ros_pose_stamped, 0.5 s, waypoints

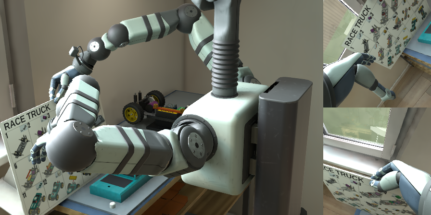R 567 63 304, -3 65 -76, 98 -12 -14, 0, tips 11 30 104, 18 40 105, 5 41 103, -9 37 47. L 402 259 213, 0 1 -100, -98 17 1, 81, tips 13 16 99, 17 -95 101, 4 -96 102, -11 -96 99. Base. Camera -376 1082 772, 46 -82 -35, -87 -49 -1
right_pose: {position: {x: 0.5669, y: 0.0629, z: 0.3045}, orientation: {x: -0.718, y: -0.605, z: -0.211, w: 0.272}}
right_gripper: {position: 0.0000}
right_thumb: {thumb_x: 0.0113, thumb_y: 0.0298, thumb_z: 0.1040}
right_index: {index_x: 0.0176, index_y: 0.0401, index_z: 0.1046}
right_middle: {middle_x: 0.0050, middle_y: 0.0414, middle_z: 0.1033}
right_ring: {ring_x: -0.0087, ring_y: 0.0365, ring_z: 0.0469}
left_pose: {position: {x: 0.4022, y: 0.2592, z: 0.2129}, orientation: {x: -0.643, y: 0.766, z: 0.004, w: 0.001}}
left_gripper: {position: 0.0806}
left_thumb: {thumb_x: 0.0130, thumb_y: 0.0162, thumb_z: 0.0995}
left_index: {index_x: 0.0175, index_y: -0.0951, index_z: 0.1008}
left_middle: {middle_x: 0.0036, middle_y: -0.0959, middle_z: 0.1018}
left_ring: {ring_x: -0.0105, ring_y: -0.0959, ring_z: 0.0988}
base: {forward: 0.0000, left: 0.0000, turn_left: 0.000}

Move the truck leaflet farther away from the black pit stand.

right_pose: {position: {x: 0.6125, y: 0.0612, z: 0.2843}, orientation: {x: -0.733, y: -0.579, z: -0.155, w: 0.321}}
right_gripper: {position: 0.0001}
right_thumb: {thumb_x: 0.0135, thumb_y: 0.0444, thumb_z: 0.0983}
right_index: {index_x: 0.0174, index_y: 0.0322, index_z: 0.1013}
right_middle: {middle_x: 0.0044, middle_y: 0.0378, middle_z: 0.1008}
left_pose: {position: {x: 0.4024, y: 0.2591, z: 0.2128}, orientation: {x: -0.643, y: 0.766, z: 0.004, w: 0.000}}
left_thumb: {thumb_x: 0.0130, thumb_y: 0.0164, thumb_z: 0.0994}
left_index: {index_x: 0.0176, index_y: -0.0955, index_z: 0.1004}
left_middle: {middle_x: 0.0034, middle_y: -0.0965, middle_z: 0.1013}
left_ring: {ring_x: -0.0105, ring_y: -0.0961, ring_z: 0.0994}
base: {forward: -0.0001, left: 0.0001, turn_left: 0.000}
